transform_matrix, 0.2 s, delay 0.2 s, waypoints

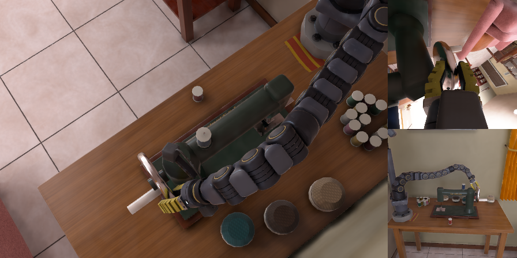R 650 -73 204, 35 -49 -80, 88 -11 45, 21. Camera 693 37 941, -24 -20 -95, -56 83 -4
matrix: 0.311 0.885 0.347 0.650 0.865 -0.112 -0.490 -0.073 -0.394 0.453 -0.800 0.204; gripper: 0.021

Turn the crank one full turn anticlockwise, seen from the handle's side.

matrix: 0.333 0.863 0.380 0.647 0.908 -0.184 -0.377 -0.085 -0.256 0.471 -0.844 0.218; gripper: 0.007
